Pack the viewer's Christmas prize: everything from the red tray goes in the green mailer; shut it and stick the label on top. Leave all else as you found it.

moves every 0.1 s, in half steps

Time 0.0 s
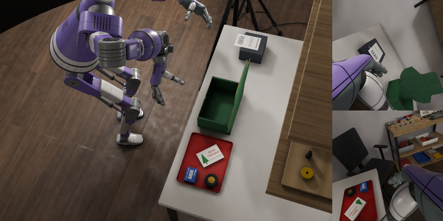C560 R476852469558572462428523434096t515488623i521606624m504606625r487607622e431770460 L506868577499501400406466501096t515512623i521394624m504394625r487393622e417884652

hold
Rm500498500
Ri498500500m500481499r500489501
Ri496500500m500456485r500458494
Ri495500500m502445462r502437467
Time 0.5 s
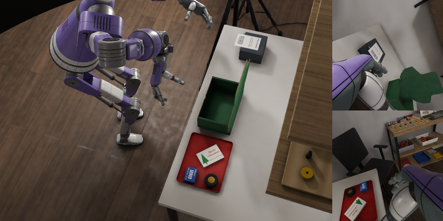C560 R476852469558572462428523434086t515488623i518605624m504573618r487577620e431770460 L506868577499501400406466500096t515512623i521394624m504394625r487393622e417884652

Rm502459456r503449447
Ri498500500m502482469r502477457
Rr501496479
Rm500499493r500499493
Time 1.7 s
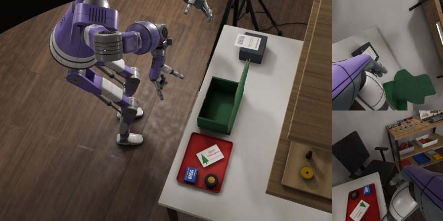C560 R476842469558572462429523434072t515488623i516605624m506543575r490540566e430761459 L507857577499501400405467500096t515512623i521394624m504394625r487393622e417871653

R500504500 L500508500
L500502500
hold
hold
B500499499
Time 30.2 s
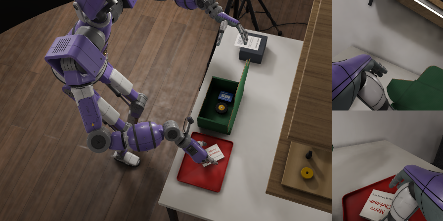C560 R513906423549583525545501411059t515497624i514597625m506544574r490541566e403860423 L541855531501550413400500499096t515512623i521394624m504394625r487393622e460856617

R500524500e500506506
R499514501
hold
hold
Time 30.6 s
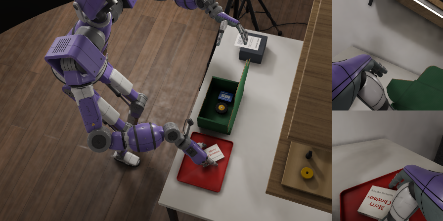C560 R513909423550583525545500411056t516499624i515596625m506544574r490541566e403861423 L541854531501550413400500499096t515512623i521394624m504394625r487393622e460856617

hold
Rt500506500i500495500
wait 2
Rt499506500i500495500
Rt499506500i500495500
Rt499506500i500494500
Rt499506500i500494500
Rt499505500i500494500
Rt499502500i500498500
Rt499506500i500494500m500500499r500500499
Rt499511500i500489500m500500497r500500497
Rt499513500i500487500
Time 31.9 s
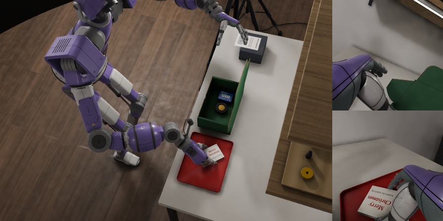C560 R513909423550583525545500411044t516507624i516588625m506544573r490541565e403861423 L541854531501550413400500499096t515512623i521394624m504394625r487393622e460856617

Rm500500497r500500497
Rt499514499i500487500m500500497r500500497
Rt500513499m500500497
Rm500500497r500500497
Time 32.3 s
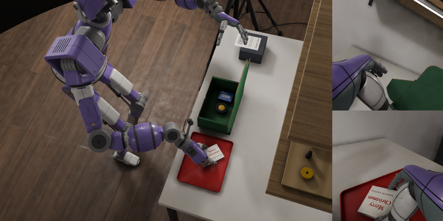C560 R513909423550583525545500411043t516508624i515588625m506544569r490541560e403861423 L541854531501550413400500499096t515512623i521394624m504394625r487393622e460856617

hold
R500490500m500500497r500501497
R500464500
R500438503501498499500
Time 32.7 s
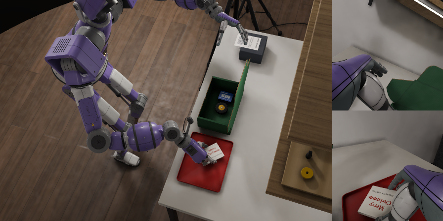C560 R513905423550583525544501410043t516508624i515588625m507544566r490542558e403860422 L541855531501550413400500499096t515512623i521394624m504394625r487393622e460856617

R497424513500496500500m500500497r500501498
R492424530500490500500e496472475
R485430551500482500500e493470475
R484444569500474500500
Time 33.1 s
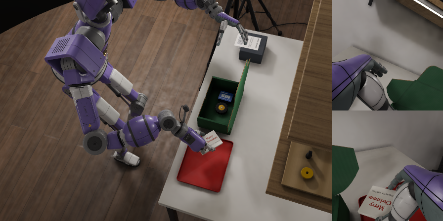C560 R510888431547583530553500415043t516508624i515588625m507544563r490543556e401854417 L541854531501550413400500499096t515512623i521394624m504394625r487393622e460856617

R492454581500470500500
R504464589500468500500
R520474592500470500500
R533486590501470501500
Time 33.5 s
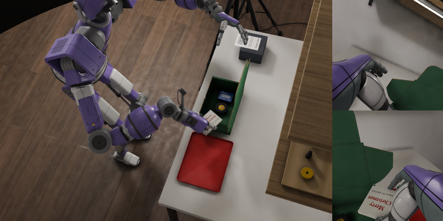C560 R512881451539583539571500430043t516508624i515588625m507544563r490543556e406854418 L541855531501550413400500499096t515512623i521394624m504394625r487393622e460856617

R541494587501470501500e557504523
R547496589501470499500e563502529
R548498588501472499500e562504536
R548500588500472500500e563502540
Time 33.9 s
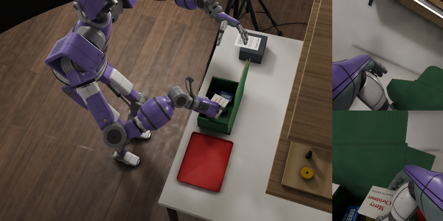C560 R523881471529583548585500447043t516508624i515588625m507544563r490543556e419855425 L541854531501550413400500499096t515512623i521394624m504394625r487393622e460856617

R549502586500472500500e564498543
R543502575500476500500e553496539
R534500562501482499500e543494533
R521500540501488499500e527496521
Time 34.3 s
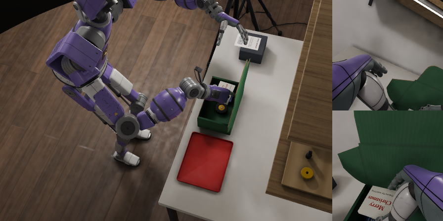C560 R531881486521583552593500462043t516508624i515588625m507544563r490543556e432854433 L541855531501550413400500499096t515512623i521394624m504394625r487393622e460856617

R510498516
hold
hold
hold
hold
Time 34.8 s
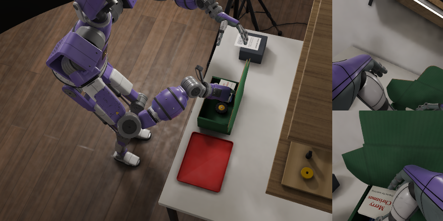C560 R532881487521583552593500463043t516508624i515588625m507544563r490543556e433854434 L541854531501550413400500499096t515512623i521394624m504394625r487393622e460856617

R500524500
R500550500
R500568500
R500572500
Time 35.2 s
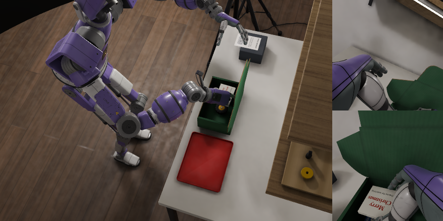C560 R532890487521583552593500463043t516508624i515588625m507544563r490543556e432857436 L541854531501550413400500499096t515512623i521394624m504394625r487393622e460856617

R499564501
R500544500
R500534500
R500528500
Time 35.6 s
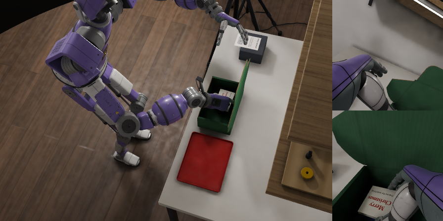C560 R532902487521583552593500463043t516508624i515588625m507544563r490543556e430861439 L541854531501550413400500499096t515512623i521394624m504394625r487393622e460856617

R500518500
hold
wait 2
R500498500t500506500i501493500
R500496500t499500500i500499500
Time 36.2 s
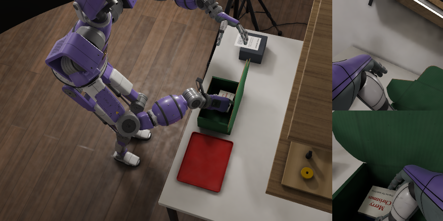C560 R532903487521583552593500463043t516508624i515588625m507544563r490543556e430861440 L541854531501550413400500499096t515512623i521394624m504394625r487393622e460856617

Rt500499500i500501500
Rt500499500i500502500
Rt501498500i500502500
Rt500497500i500503500
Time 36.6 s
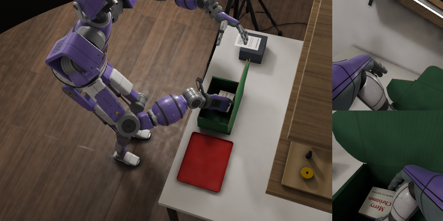C560 R532903487521583552593500463047t516505624i515590625m507544563r490543556e430861440 L541854531501550413400500499096t515512623i521394624m504394625r487393622e460856617

Rt500493500i500506500m500499504r500499504
Ri500504500m500499507r500499505
Rm500498507r500499505
Rm500500506r500499506 Li499500500m500504500
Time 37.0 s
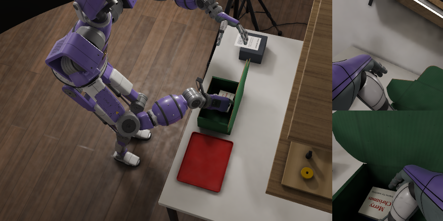C560 R532903487521583552593500463054t515499624i515595625m507542570r490541561e430861440 L541854531501550413400500499096t515512623i521394624m504394625r487393622e460856617

Rm500501505r500499505 Li498500500m500524497r500516501
Rr500499504 Li496500500m501550480r500543492
Li495500500m502555456r502562465
Lm502534457r503548448
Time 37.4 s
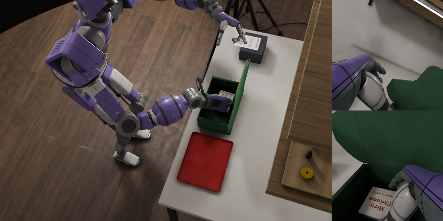C560 R532903487521583552593500463055t515499624i515595625m507544574r490540566e430861440 L541854531501550413400500499074t515512623i516395624m505451594r488450601e460856617

Lm501513473
Lr501504480
Lm500501495r500501493
R500498500t499503500i500497500 Lt500499500i500502500r500499495
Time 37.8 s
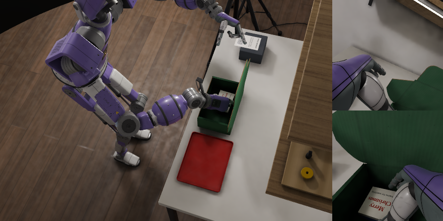C560 R532903487521583552593500463055t515499624i515595625m507544574r490540566e430861440 L541854531501550413400500499071t515512623i515396624m506456576r490461569e460856617

R500476500t499508500i500491500 Lt500493501i500507501
R500446500t500513500i500487500e507480483 Lt500488501i500512500
R500420500t500513500i500487500e513470477 Lt500485501i500508499
R501404499497500500500t500512500i500487500e517466478 Lt500487500
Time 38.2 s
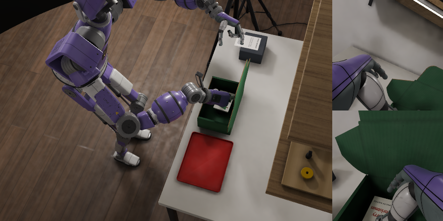C560 R532890487521583552593500463035t515512624i515580625m507544574r490540566e431858437 L541854531501550413400500499050t515498624i515410626m506456575r490459566e460855617

R500394497494500498500t500511500i500488500e519464479 Lt500487500i500506499
R498392493490500494500t500509500i500488500e519462479 Lt500487500i500511500
R497392492484500491500t500508500i500493500e520460480 Lt500487500i500513500
R496392489479500487500t500509500i500495500e523458483 Lt500490500i500512500
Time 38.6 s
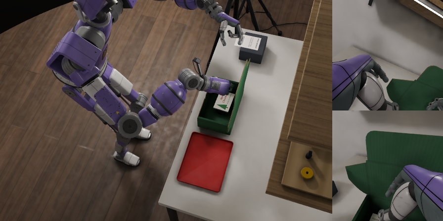C560 R531866485526586544592491463017t515523624i515568625m507544574r490540566e435850432 L541855531501550413400500499029t515483624i515422625m506456575r490459566e460856617

R496394486475502486500t501500500e523454486 Lt500491500i500512500
R496394486475502486500t501504499i501493499m500500499r500500499e523450489 Lt500492500i500511500
R498394487478500486500t500502500i500498500m500500501r500500501e525448490 Lt500492500i500504500
R501396487478500486500t500504499i500498499m499500500r500501500e527446494 Lt500497500i500504500
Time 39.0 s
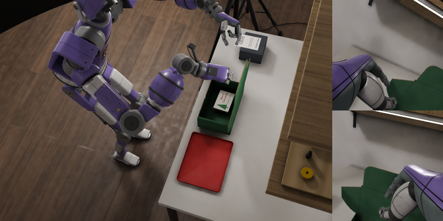C560 R531843481536589527590475465011t515528624i515563625m507544574r490540566e440839429 L541855531501550413400500499014t515473624i516432625m506456575r490459566e460855617

R522408482477502487500t500499501i500502501m500500501r500500501e531446501 Lt500497500
R547426477477502487500t499500500i500500501 Lt500496499i500506499m500500499
R561452476482502490500t500504499i500496499m500500499r500500499 Lt500499500i500501500m500500499
R558476479490500494500t500502500i499500500m499500500r499500500 Lt500496499i500504499
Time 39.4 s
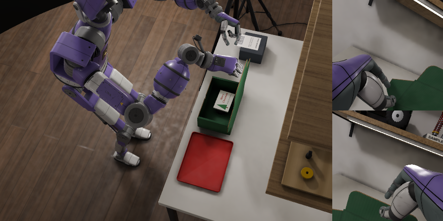C560 R541829476543589513587463469008t515530624i515562625m506544574r490540566e447829431 L541854531501550413400500499010t515471624i516436625m506456574r490459566e460856617

R537494488496500496500r499500500 Lt499501500i499499500m500500501
R514500496i500503501m500500501r500500501 Lt500497499i500503499m500500501
R501502499 Lt501493498i501507498m500500498r500500497
Lt501490498i501509498m500500497
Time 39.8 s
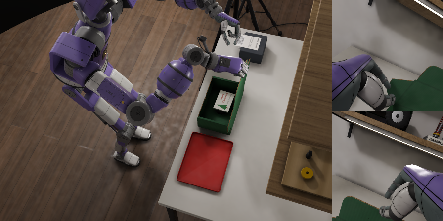C560 R544829475544589512587461469010t515529624i516564626m506544575r490540566e449828432 L541854531501550413400500499003t516466623i516441624m506456573r490459564e460856617

Lt501493499m500500497r500500497
Lt499507502i499493502m500500502r500500503
R500506500t500505500i500495500 Lm500500502
R500518500i500494500 Lm500500502r500500503
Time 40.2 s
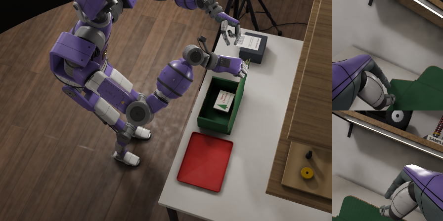C560 R544830475544589512587461469007t515531624i516562626m506544575r490540566e448828432 L541854531501550413400500499008t515469624i516437625m506456573r490460566e460856617

R503530500499500501500t500505500i500494500 Lm500500501
R503534500t500505500i501494500
R503536500501500501500t500504500i501494500
R501532499501500501500t500504500i501493500
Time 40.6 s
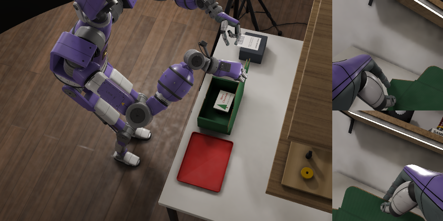C560 R545837475543589512587462469000t515537624i516555626m506544575r490540566e447832433 L541855531501550413400500499010t515471624i515436625m506456574r490460566e460856617

R501524499t500505500
R500514500t500501500
R500508500t501509497i502489496m500500498r500500498
Rt502517493i503483493m500500497r500500497
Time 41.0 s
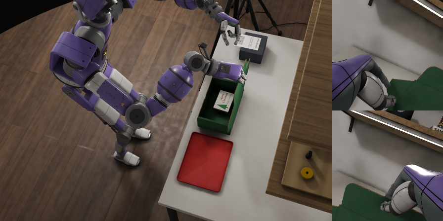C560 R545839475543589512587462469000t516536625i517551625m506544574r490540565e447833433 L541854531501550413400500499010t515471624i515436625m506456574r490460566e460856617

Rt502522491i503481491m500500497
Rt502523490i502484492m500500497r500500497
Rt501521492i501485493m500500497r500500497
Rt501520492i502483492m500500497
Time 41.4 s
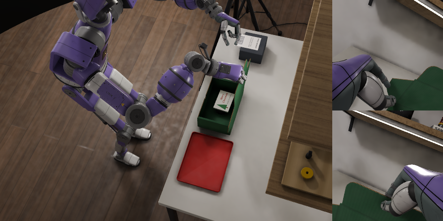C560 R545839474543590512587463469000t516539624i518552626m506544570r490540562e447833433 L541855531501550413400500499010t515471624i515436625m506456574r490460566e460856617

R499504501500500497500i502481491m500500497r500500497e497498495
R493506502495500488500
R488506505492500479500t502518493m500500497r500501497
R485508505491500476500
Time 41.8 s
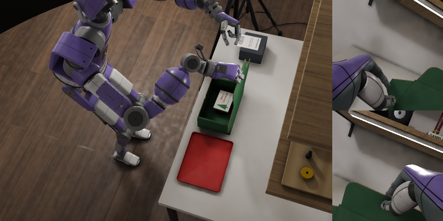C560 R543839475552585509583453470000t516539624i518552626m506544566r490541558e444835431 L541854531501550413400500499010t515471624i515436625m506456574r490460566e460856617

R485508505493500478500m500500497r500501498
R483508507493500478500
R483508507492500479500m500501498r500501498
R482510508492500479500
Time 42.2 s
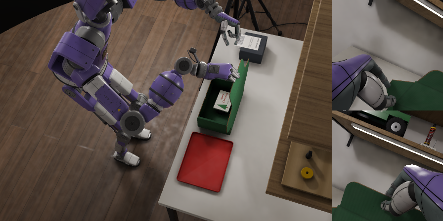C560 R540840476565576504574438473000t516539624i518552626m506544563r490542556e440842430 L541854531501550413400500499010t515471624i515436625m506456574r490460566e460856617

R481512507493500478500
R476516509491498474500
R472520510490500472500e464538498
R469524510491500474500
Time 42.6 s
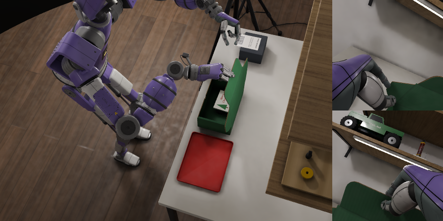C560 R535841478578563500561424478000t516540624i518553626m506545563r490542556e433849429 L541854531501550413400500499010t515471624i515436625m506456574r490460566e460856617

R471528512491500476500
R472534510493500478500
R475540510493500478500
R481542507492500479500
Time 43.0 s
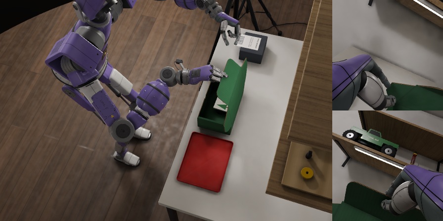C560 R529846480588548497547413483000t516542623i518553626m506545563r490542556e425857431 L541854531501550413400500499010t515471624i515436625m506456574r490460566e460856617

R485544505492500479500t502515494r500501500
R492546503491500476500e472528513
R495548503491500476500
R496548502491500476500
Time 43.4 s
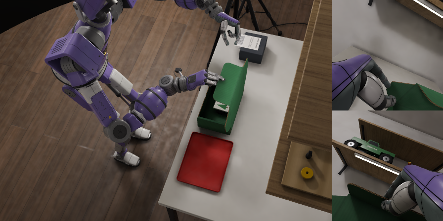C560 R526854481595531494531405489000t516540624i518553626m506545563r490543556e419864434 L541854531501550413400500499010t515471624i515436625m506456574r490460566e460856617

R500548500491500474500
R507546498491500474500
R508542499492500479500
R506526500496500489500t503518492
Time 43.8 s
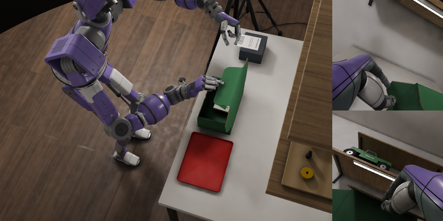C560 R527861481599513492513401495000t515539624i518553626m506545563r490543556e419867438 L541854531501550413400500499010t515471624i515436625m506456574r490460566e460856617

hold
R503508500499500501500
hold
hold
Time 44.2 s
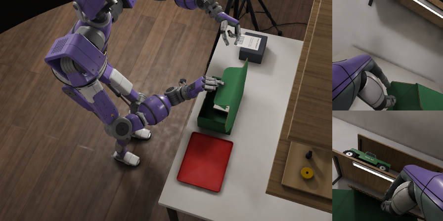C560 R527861481599512492511401495000t515539624i518553626m506545563r490543556e419867439 L541854531501550413400500499010t515471624i515436625m506456574r490460566e460856617

R495500503495500493500t502513496i501487495 L504502498
R488490505493500486500t500503499i500497499 L507506498
R492476503499500499500t500499500i500501500 L510508498
R501464499507500517500t500498500i500502500 L510506498
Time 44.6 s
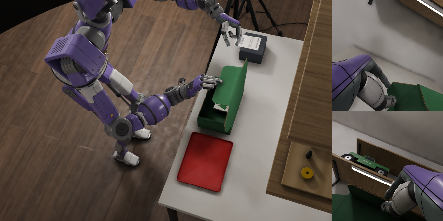C560 R526857481599509492509400497000t515538624i517554626m506545563r490543556e419867438 L543856531501550413400500499010t515471624i515436625m506456574r490460566e461856616

R508456497509502529500t500497500i500502500 L511506499
R512454495511500533500t500497500i500502500e503486484 L511510499
R514456496510498528500t500493500i499508499m500500502r500499502e512482484 L513512498
R510462495509500524500t500493500i498511499m500499505r500499505e513482485 L514512496
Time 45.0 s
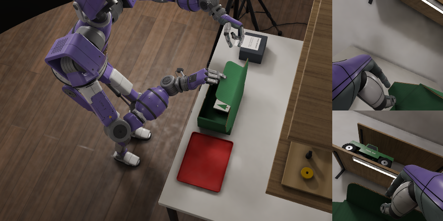C560 R528848480595531494530405489005t515533624i517560625m506545564r490543557e419865435 L545858530500550413400500500010t515471624i515436625m506456574r490460566e462856615

R495472482513500519500i498508499m500499504r500499505 L517512496
R481478467518498513500i499503500m500499506r500499505 L517512496
R473478452523496513500m500500505r500499505 L517514496
R468476442528496517500m500500505r500499504 L517514496
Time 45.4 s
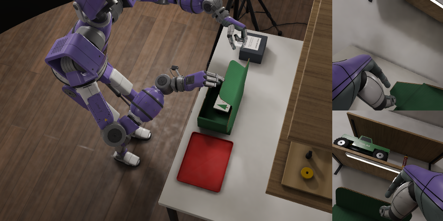C560 R523843473591542501541412476011t515529624i515566625m506543571r490541564e416861429 L549860530501550413400500500010t515471624i515436625m506456574r490460566e464857612

R471484442529494518500m500500502r500499503e464462444 L518514495
R479494442529494518500m500500502e466460448 L518514495
R487506443529496518500m500500502e465464458 L518514495
R492514445529496518500e467468465 L518512492
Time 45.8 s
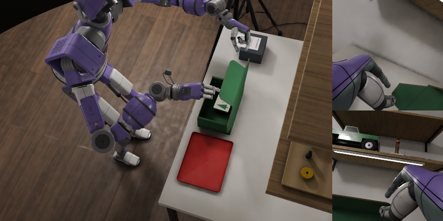C560 R519843461584551516553425459011t515529624i515565625m506543574r490540566e408853418 L553863528500550413400500500010t515471624i515436625m506456574r490460566e466858609

R495518445529496518500e467466468 L518512492
R495518445529496518500e468466469 L516510490
R495518445529496518500e468464469 L516508488
R494520447529496518500e470464474 L515510486
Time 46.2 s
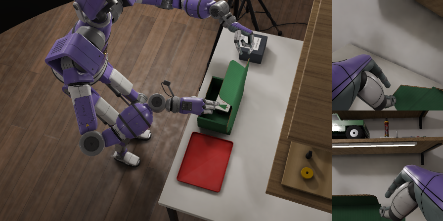C560 R517848450576557531563444446011t515529624i515565625m506543574r490540566e401846412 L556865526500550413400500500010t515471624i515436625m506456574r490460566e468859605

R495516445528496517500e472460475 L513504488
R494518447528496517500e475458478 L511506488
R495522445529496518500 L509506487
R497522446529496518500 L509502490
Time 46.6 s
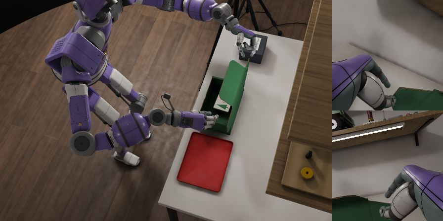C560 R515852439568557546571465438011t515529624i515565625m506543574r490540566e395837407 L559866523501550413400500500010t515471624i515436625m506456574r490460566e470859602

R505526451529496518500 L507502493
R517532456529494518500 L507502493
R538546466528496517500 L505502494
R554554478526496515500 L505502494
